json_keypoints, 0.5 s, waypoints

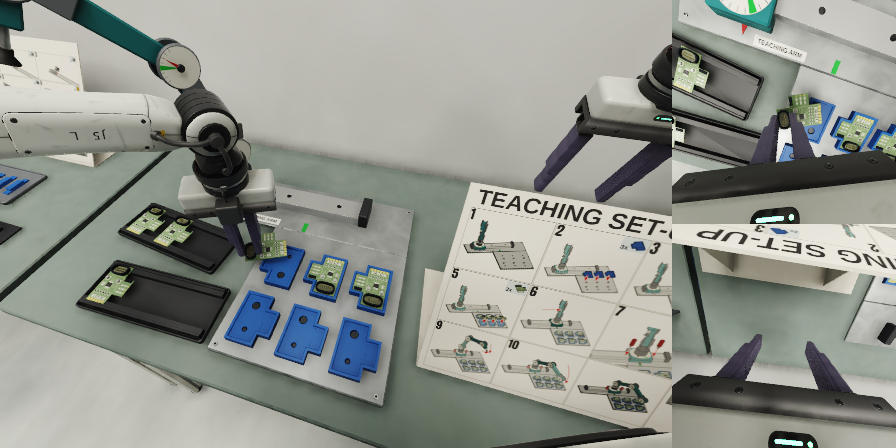R 443 -423 200, 18 -8 -98, 40 92 0, 78. L 491 110 67, 5 3 -100, 5 -100 -3, 20. Base. Head -7 49. Camera 147 -10 504, 65 -8 -75, -13 -99 0
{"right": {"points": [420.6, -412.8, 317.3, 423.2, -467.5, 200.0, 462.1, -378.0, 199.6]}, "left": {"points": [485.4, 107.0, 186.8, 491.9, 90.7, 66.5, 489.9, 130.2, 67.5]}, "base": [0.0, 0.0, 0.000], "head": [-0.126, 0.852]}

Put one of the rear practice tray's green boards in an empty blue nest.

{"right": {"points": [420.7, -413.3, 316.9, 423.3, -468.0, 199.5, 462.2, -378.5, 199.2]}, "left": {"points": [455.9, 74.8, 184.4, 469.8, 72.3, 64.8, 456.4, 87.2, 64.6]}, "head": [-0.128, 0.850]}
